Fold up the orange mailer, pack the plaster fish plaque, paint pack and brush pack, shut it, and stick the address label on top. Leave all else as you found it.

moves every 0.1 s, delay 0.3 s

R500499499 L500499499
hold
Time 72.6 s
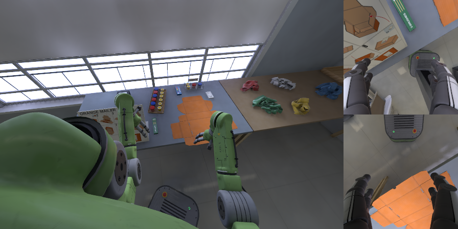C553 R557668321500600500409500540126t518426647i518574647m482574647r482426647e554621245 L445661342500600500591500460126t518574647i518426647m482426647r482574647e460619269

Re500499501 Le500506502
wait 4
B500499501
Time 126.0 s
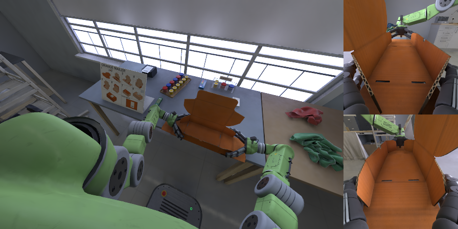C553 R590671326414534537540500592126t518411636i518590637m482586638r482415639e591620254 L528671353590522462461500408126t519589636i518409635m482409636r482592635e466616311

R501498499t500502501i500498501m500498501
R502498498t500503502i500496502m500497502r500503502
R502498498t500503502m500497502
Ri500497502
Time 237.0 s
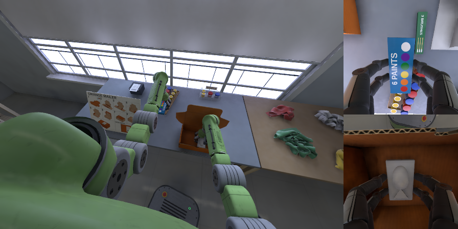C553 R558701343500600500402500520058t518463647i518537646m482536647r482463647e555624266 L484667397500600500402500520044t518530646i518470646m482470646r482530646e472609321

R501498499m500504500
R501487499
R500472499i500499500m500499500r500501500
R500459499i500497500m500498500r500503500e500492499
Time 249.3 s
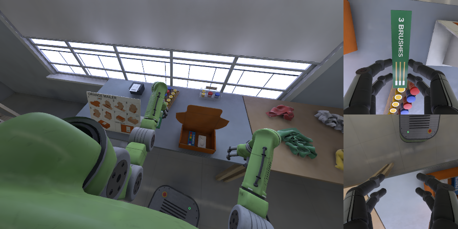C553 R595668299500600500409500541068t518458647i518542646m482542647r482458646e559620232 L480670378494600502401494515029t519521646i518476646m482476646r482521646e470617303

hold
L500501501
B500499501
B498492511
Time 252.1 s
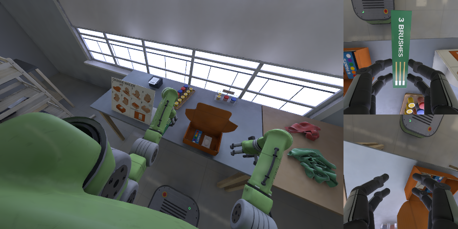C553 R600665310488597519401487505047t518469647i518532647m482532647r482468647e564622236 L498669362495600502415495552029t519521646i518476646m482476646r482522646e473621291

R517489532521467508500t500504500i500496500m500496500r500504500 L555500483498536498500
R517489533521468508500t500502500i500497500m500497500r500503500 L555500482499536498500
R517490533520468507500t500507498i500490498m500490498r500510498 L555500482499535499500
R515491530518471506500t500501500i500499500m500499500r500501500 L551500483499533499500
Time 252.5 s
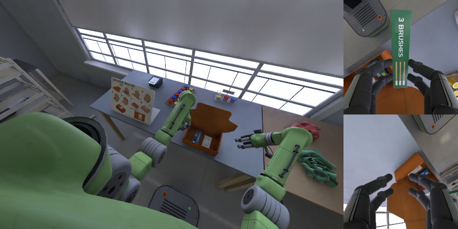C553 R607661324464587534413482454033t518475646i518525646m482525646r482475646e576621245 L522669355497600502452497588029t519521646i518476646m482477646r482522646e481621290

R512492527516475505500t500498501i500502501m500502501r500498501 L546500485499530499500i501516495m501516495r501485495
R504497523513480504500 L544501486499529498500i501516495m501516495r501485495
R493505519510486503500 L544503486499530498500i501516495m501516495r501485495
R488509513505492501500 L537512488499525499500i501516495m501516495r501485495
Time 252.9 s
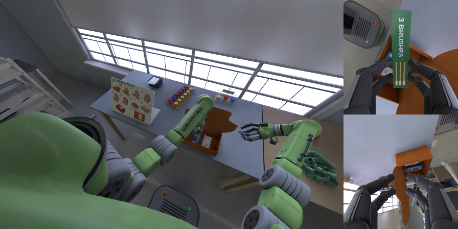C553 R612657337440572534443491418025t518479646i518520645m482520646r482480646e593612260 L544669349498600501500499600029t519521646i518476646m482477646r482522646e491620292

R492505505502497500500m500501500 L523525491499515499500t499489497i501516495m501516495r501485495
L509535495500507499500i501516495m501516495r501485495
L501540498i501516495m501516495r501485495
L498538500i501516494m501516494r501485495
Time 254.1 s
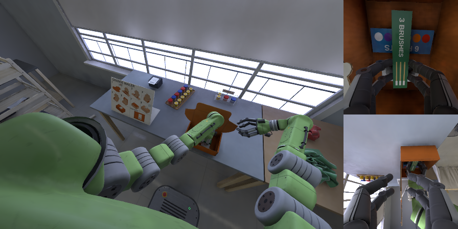C553 R611659345431566530459499409031t518476647i518523646m482524647r482477646e601605270 L563698343499600500541501591029t518522647i518477646m482477646r482522646e504624294

Lt500501500i500499500m500499500r500501500
Lt500502500i500498500m500498500r500502500
Lt500502500i500498500m500498500r500502500
Lt500506500i500494500m500494500r500506500
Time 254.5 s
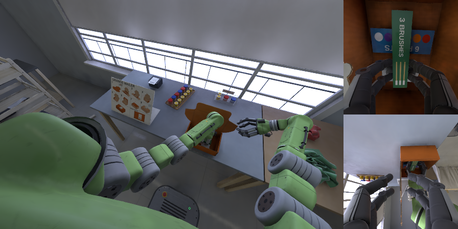C553 R611659345431566530459499409031t518476647i518523646m482524647r482477646e601605270 L563698343500600500540500591033t518524647i518475646m482475646r482524647e504624294

Li500495500m500496500
Li500498500m500498500
hold
L499491500
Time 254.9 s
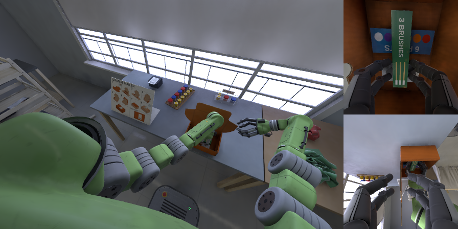C553 R611659345431566530459499409031t518476647i518523646m482524647r482477646e601605270 L562698343500600500540500591042t518528647i518471646m482471646r482528647e504624294

L498478500e499499500
L496464499e497499499
L492456498
L484454501499500498500t500494500i500505500m500505500r500494500
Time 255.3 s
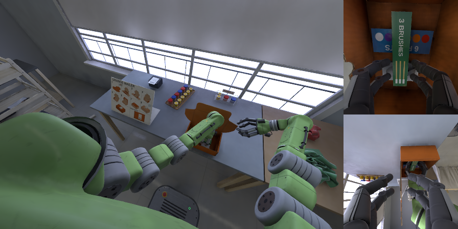C553 R611659345431566530459499409031t518476647i518523646m482524647r482477646e601605270 L563695343500600500540500592045t518530647i518470646m482470646r482530647e503624294

L472459506497501496500
L459467513496500493500i500505500m500505500
L448476521494500490500t500497499r500496499
L442482526493500487500t500499499m500502500r500499499
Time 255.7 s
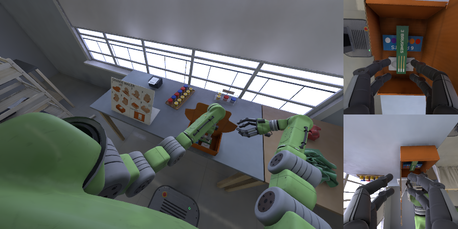C553 R611659345431565530459499409031t518476647i518523646m482524647r482477646e601605270 L558678344502600500540499591039t518527647i518472646m482472646r482528647e500623292

L442483529493500486500r500499500
L445481532493500486500
L449478535493500486500
L457477538493500486500
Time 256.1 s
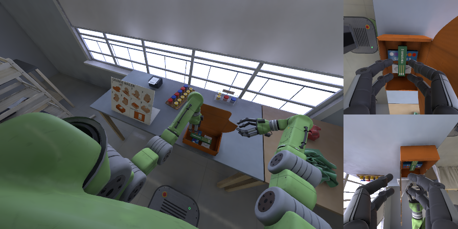C553 R611659345431565530459499409031t518476647i518523646m482524647r482477646e601605270 L538668352518598492541500591032t518523646i518476646m482476646r482523646e487624294

L468477541493500486500
L482479542494500487500
L497482542495500488500r500501500
L508490534496500491500
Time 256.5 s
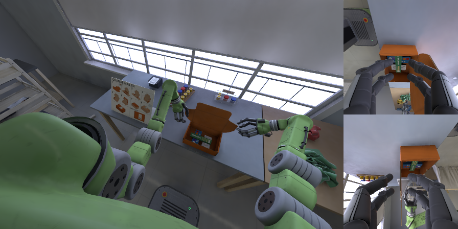C553 R611659345431566530459499409031t518476647i518523646m482524647r482477646e601605270 L520659367538591483541500591032t518524646i518476646m482476646r482523647e476619303

L516500521497500494500
L515506509499499497500
hold
L503501498
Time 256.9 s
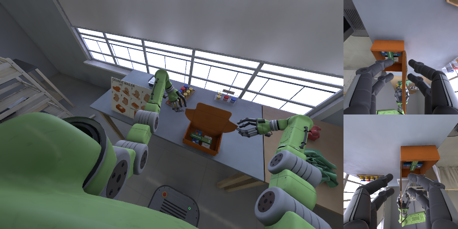C553 R611659344431566530459499409031t518476647i518523646m482524647r482477646e601605270 L519653382552582475541501591032t518524646i518476646m482476646r482524647e473608320

hold
hold
hold
L499500499
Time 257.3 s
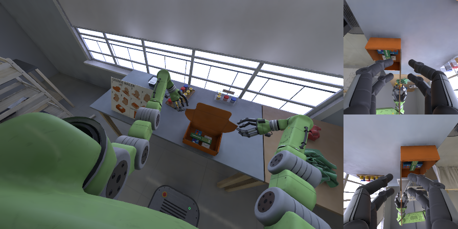C553 R611659344431566530459499409031t518476647i518523646m482524647r482477646e601605270 L522655384554581475541501591032t518524646i518476646m482476646r482524647e474607323

R498498499 L499500498
R498498498 L499500498
hold
hold
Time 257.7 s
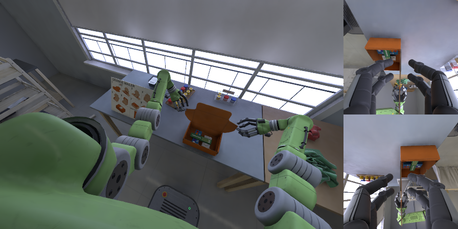C553 R611659344431566530459499409031t518476647i518523646m482524647r482477646e601605270 L523655384554581476541501591032t518524646i518476646m482476646r482524647e474607323

hold
R494506499501500500500 L506507494501500500500
R488512500502500499500t500502500i500498500m500497500r500502500 L512514489502500499500t500498500i500502500m500502500r500497500
R484515502t500504499i500495499m500495499r500505499 L515518489i500504499m500504499r500496499
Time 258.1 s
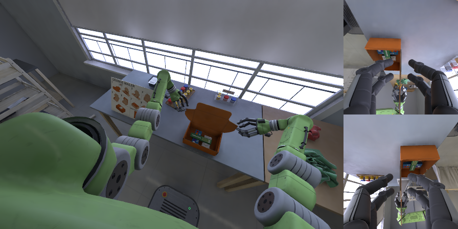C553 R611659344431566530459499409031t518476647i518523646m482524647r482477646e601605270 L523655384554581476541501591032t518524646i518476646m482476646r482524647e474608323

R484513505t500503500i500498500m500498500r500502500 L513517492t500493498i500512497m500512497r500488496
R486511505500500500500t500505500i500496500m500496500r500504500 L510515494500499500500t500497500i500503500m500503500r500496500
R489509503t500505498i500493498m500493498r500507498 L506511496t500497501i500502501m500502501r500498501
R494504501t500502500i500499500m500499500r500501500 L503505497i500501502m500501502r500499502
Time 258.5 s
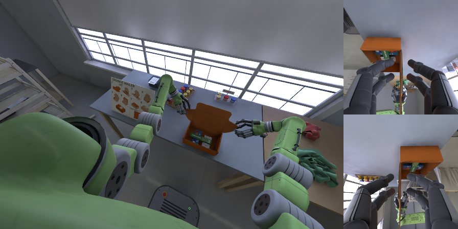C553 R606664346431566531460501409025t518479646i518521646m482521646r482480646e598609269 L527661381554581477541499591027t518522646i518479646m482479646r482521646e475612320

Rt500504501i500497501m500497501r500503501 Lt500497501i500503501m500503501r500497501
Rt500502501m500498501r500502501 Lt500495500i500504500m500504500r500496500
Rt500505500i500496500m500496500r500504500 Lt500495500i500505500m500505500r500495500
Rt500505500i500495500m500495500r500505500 Lt501495500i500505500m500505500r500495500
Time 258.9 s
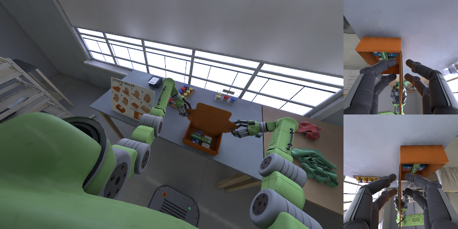C553 R603667347431566531460501409017t518483646i518517646m482517646r482483646e596611270 L530665380554581477540499592019t518518647i518483647m482483647r482516646e477614319

Rt500505500i500495500m500495500r500504500 Lt501495500i500505500m500505500r500495500
Rt500505500i500495500m500495500r500504500 Lt500495500i500505500m500505500r500495500
Rt500505500i500495500m500495500r500505500 Lt500495500i500505500m500505500r500495500
Rt500505500i500495500m500495500r500505500 Lt500495500i500505500m500505500r500495500
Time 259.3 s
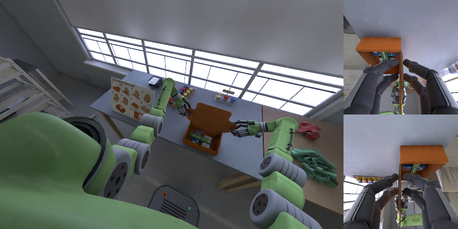C553 R603667347431566531460501409007t518489647i518513647m482513647r482487646e596611270 L530665380554581477540499592007t518511647i518488647m482489647r482511647e477614319

Rt500500499i500499500m500495500r500505500 Lt500495497i500508496m500509496r500492496
Rt500505497i500492496m500493497r500506497 Lt500488493i500519489m500519489r500481489
Rt500513493i500481490m500483491r500517491 Lt500481488i500528482m500528482r500472482
Rt500520489i500473484m500474484r500526484
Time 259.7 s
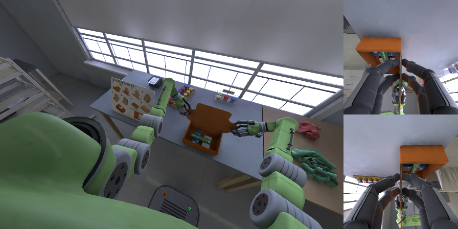C553 R603667347431566531460501409000t518493647i518509647m482508647r482492647e596611270 L530665380554581477540499592000t519507648i518492648m482492648r482508648e477614319

R499499498500501500500t500520489i500472483m500473483r500527483 L499498499500499500500i500526484
R498499496499507500500 L498498497499494500500t500482490
R496499493499515500500r500526484 L497498494499488500500
R493499488500521500500i500473484 L496499490500481500500
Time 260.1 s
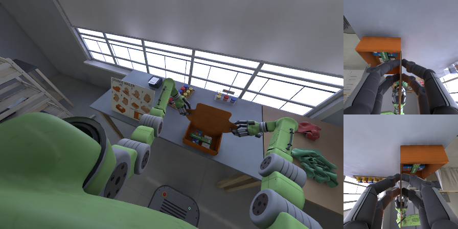C553 R603667347431566531459501409000t518494646i518507646m482506646r482493646e596611270 L530665380554581477540499592000t519506646i518493646m482494646r482506646e477614319

R491499486502525500500 L495499486501476499500
R489500486503527500500 L496499484502474499500
R488500488503527500500 L498500485502473498500
R487501489503528501500 L500500485502472498500
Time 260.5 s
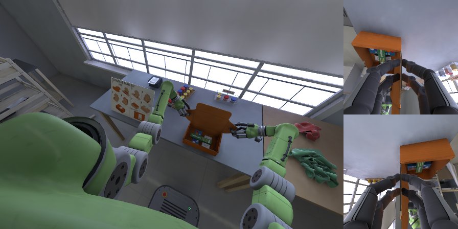C553 R601667345440566545440501420000t518494646i518507646m482506646r482494646e589620260 L529665377558581488520500598000t519506646i518494646m482493646r482506646e475619312

R486501491503529501500 L501501485501472497500
R485502492503529501500 L503501485501471497500
R484502494503529501500 L504501485502471497500
R484503495505530501500 L506502485503471496500i500525486
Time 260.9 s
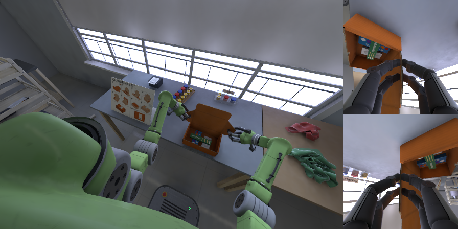C553 R598667341463564567414504449000t518494646i518507646m482506646r482494646e573633243 L529665373558580514481496598000t519507646i518494645m482493646r482506646e472630294

R483504495506530501500 L507503485503471495500
R483504496507529501500 L507504485503472495500
R484505497507527501500 L508504486503473494500
R485505498508526501500 L508504487504475494500
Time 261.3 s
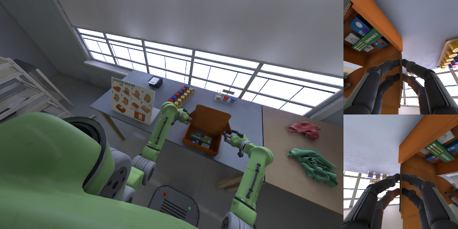C553 R593668339494561579401505489000t518494646i518507646m482507646r482494646e558638227 L531666368551577540443495582000t519507646i518494645m482493646r482506646e469636277

R486506499509524501500 L508505488505477493500
R486506499510521501500 L507506489506479492500
R488507498511518500500 L505507489507482492500
R490509497513513498500 L502508489509487492500
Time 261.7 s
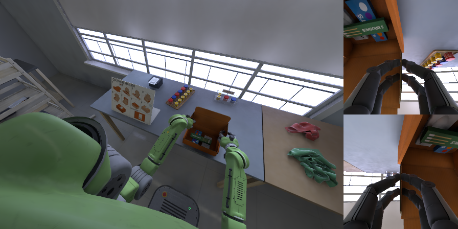C553 R588669338524553581404503527000t518494646i518507646m482507646r482494645e551639215 L533667364537571560416497555000t519507646i518494646m482493646r482506646e467639266

R492511495515509497500 L500510489512492492500
R494512494516505495500 L498513489514496492500
R495513493516502494500 L496514490515499492500
R496514493515499493500 L495514491515501493500
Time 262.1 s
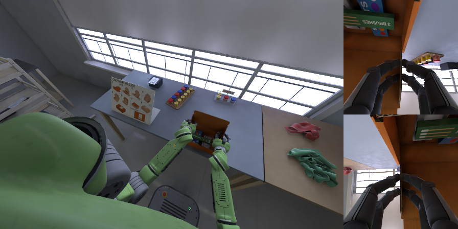C553 R584672337544540581412498548000t518494646i518507646m482507646r482494645e552641210 L534670360529559575406502534000t519507646i518494646m482493646r482506646e463641260

R497514494514497493500 L495514492514502494500
R498513494512497493500 L495513494513503496500
R499511495510497493500 L496512495512503497500
R499508497507497495500 L497509497508502498500
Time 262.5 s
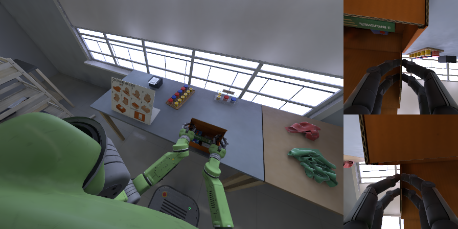C553 R583676334548518586413496549000t518494646i518507646m482507646r482494645e553645206 L533674356533539586406505534000t519507646i518494646m482493646r482506646e455643253

R499505499504498498500 L499506498504501499500
hold
hold
R499500500 L499501500500500500500
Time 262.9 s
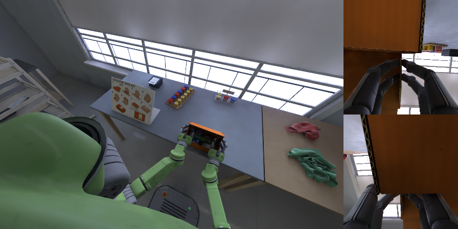C553 R582680333545503589411497545000t518494646i518507646m482506646r482493646e552648206 L532678355537525589407504538000t518507646i518494646m482494646r482506646e451645250

hold
hold
Lt500486493i500519490m500521489r500479489
Lt500495498i500507497m500507497r500492497
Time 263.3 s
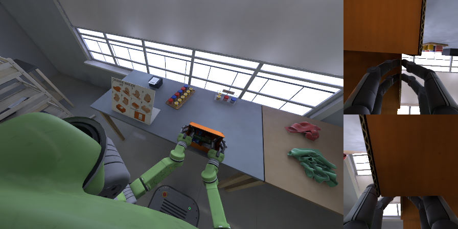C553 R582680333545502589411496545000t518494646i518507646m482506646r482493646e552648206 L532678354538524589408504538000t518507646i518494646m482494646r482506646e451646250

Lt500501500i500499500m500499500r500501500
Lt500501500i500499500m500499500
Lt500501500i500499500m500499500r500501500
Lt500502500i500498500m500498500r500501500
Lt500505500i500494500m500494500r500505500
Lt500509499i500491500m500491500r500509499
Lt500508499r500509499
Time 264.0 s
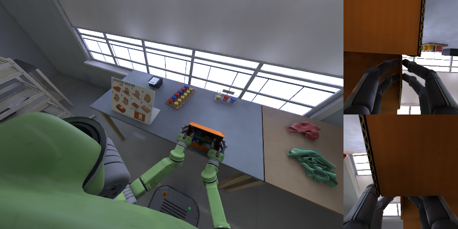C553 R582680333545502589411496545000t518494646i518507646m482506646r482493646e552648206 L532678354538524589407504538002t518510647i518492646m482491646r482509647e451646250

Lr500505500
L499498498499500501500t500500501
L494492491496501504500
L489485483493502508500
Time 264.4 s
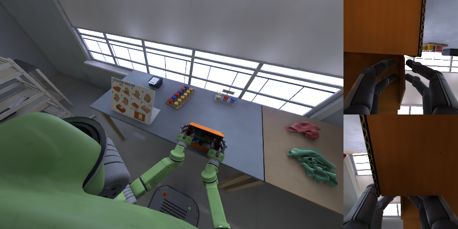C553 R582680333545502589411496545000t518494646i518507646m482506646r482494646e552648206 L532678355537525589407504538020t518519646i518484646m482483646r482518646e451646250

Ri500474485 L483481478490503512500t500499500r500499500
L480478479490503514500
L473475482490504516500e487486485
L468472488490505519500t500503499i500497500m500497500r500503500
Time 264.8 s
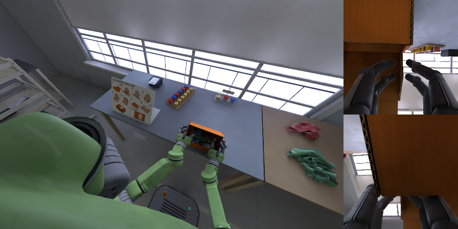C553 R582680333545502589411496545000t518494646i518507646m482506646r482494646e552648206 L529675350537534587408499539020t518518647i518483646m482482646r482518646e448643248

L469467498491509521500t500508499i500491500m500491500r500509500
L475461509492513521500t500513500i500486500m500486500r500514500
L482455518493517521500t500516500i500483500m500483500r500517500
L488453523493520521500
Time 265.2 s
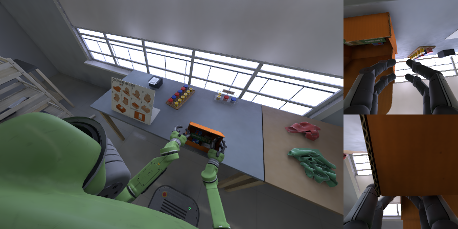C553 R582680333545502589411496545000t518494646i518507646m482506646r482494646e553648206 L518665343532554578413483547023t518520646i518481646m482481646r482519646e443637241

L498456520495522520500
L509462513496522519500
L525470504498522519500
L538477496499523518500
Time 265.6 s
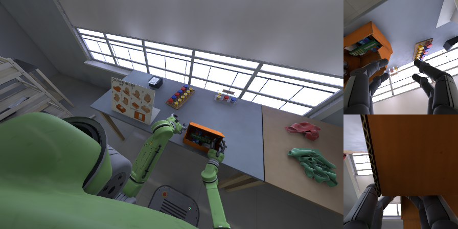C553 R582680333545502589411497545000t518494646i518507646m482506646r482494645e552648206 L511647350531571563436467569056t518536646i518464646m482464647r482536646e454633246

L546481491500524518500
L548482490500524517500
L548486491499523517500
L548492493498521516500
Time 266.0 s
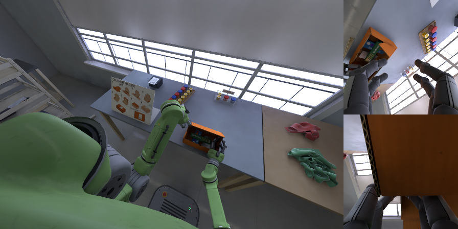C553 R582680333545502589411497545000t518494646i518507646m482506646r482494645e553648206 L523636350530581551472456586059t518537646i518463646m482462646r482538646e465628264

L548502498496518515500
L547509501495516514500
L547514502494515514500
L544515501494514513500
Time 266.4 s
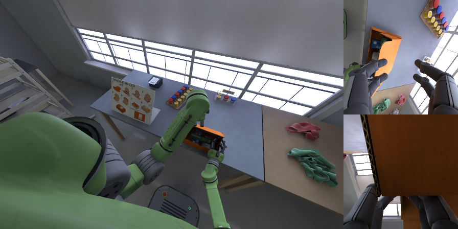C553 R582680333545502589411497545000t518494646i518507646m482506646r482494645e552648206 L543631347524588541512456589059t518537646i518463646m482462646r482538646e479620276

L525515495496509507500
L504515487
L490515482500500499500
Rm500472483r500525485 L489513482
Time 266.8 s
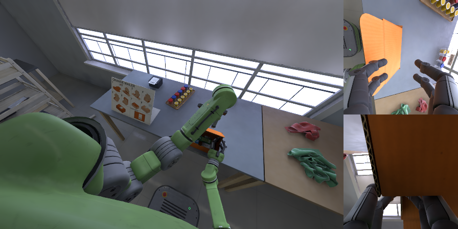C553 R582680332545502589411497545000t518494646i518507646m482506646r482494645e552648206 L561637347512595529538469587059t518537646i518463646m482462646r482538646e496610286

L491515484
L493517487
L495518490
L496518492
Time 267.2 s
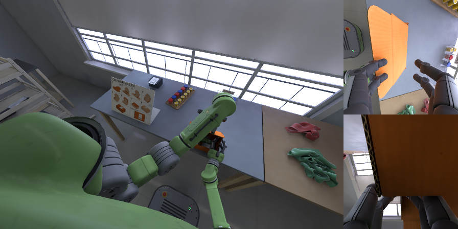C553 R582680332545502589411497545000t518494646i518507646m482506646r482494645e552648206 L559643340513595528539469587059t518537646i518463646m482463646r482538646e494614282

L496520494i500498501
R500497501500500500500 L497521496i500497501m500497501
L498521499i500496501m500496501
R500498500 L499521501
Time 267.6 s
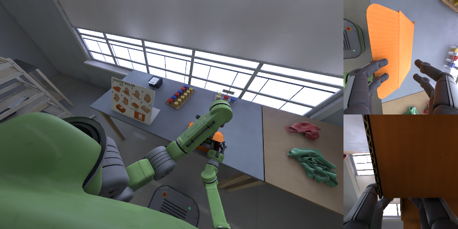C553 R582681332545502589411497545000t518494646i518507646m482506646r482494645e552648206 L557649337513595528539469587057t518537646i518465646m482465646r482538646e491618279

L500520502i500495501m500495501
L501518503
L501516504m500495501
L501514506i500496501m500499500
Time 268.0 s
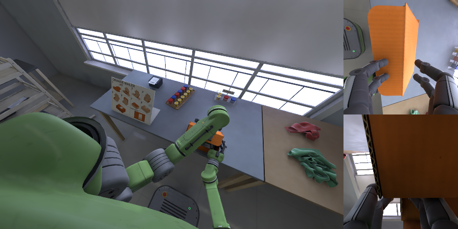C553 R582680332545502589411497545000t519494646i518507646m482507646r482494645e552648206 L557656337513595528539469587057t518537646i518465646m482464646r482538646e489621278

L501510506m500502499
L501507504
L500504502i500500501m500502500
Li500501501
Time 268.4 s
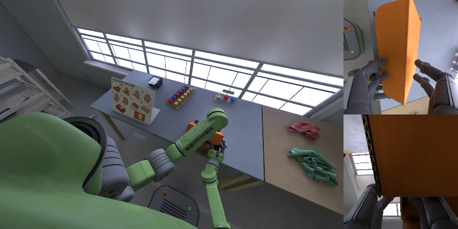C553 R582680333545502589411497545000t519494646i518507646m482507646r482494645e552648206 L558662338513595528539470587062t518537646i518460647m482460647r482538646e489623278

L498498498m500502500
L497494496i500502500
Li500503500m500502501
L499498499i500503499
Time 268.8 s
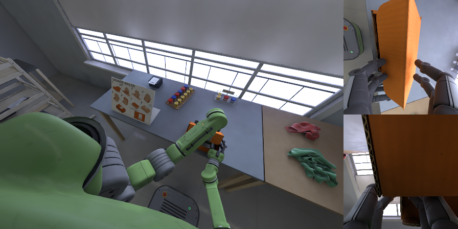C553 R582680333545502589411497545000t519494646i518507646m482507646r482494645e552648206 L558663339513595528539470587062t518537646i518459648m482461646r482538646e490623279

L499500500i500504499
Lm500502500
Rt500515493i500480490m500478488r500519490 Li500503500
Rt500505498i500493497m500492497r500507497
Rt500499500i500501500m500501500r500499500 Lm500502500
Ri500501500
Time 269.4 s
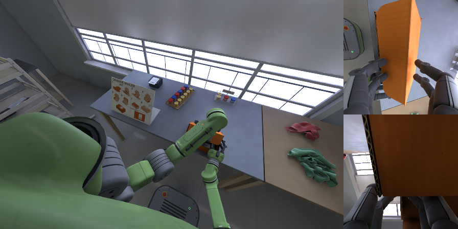C553 R582680333545502589411497545000t518494646i518507646m482507646r482494645e552648206 L558661338513595528539469587060t518537646i518462647m482462647r482538646e489623278

Rt500499499i500502499m500501499r500499499 Li500502499
Rt500499499i500502499m500502499r500498499
Rt500495499i500505500m500505500r500495500
Rt500491500i500508501m500508501r500490501 Li500502500
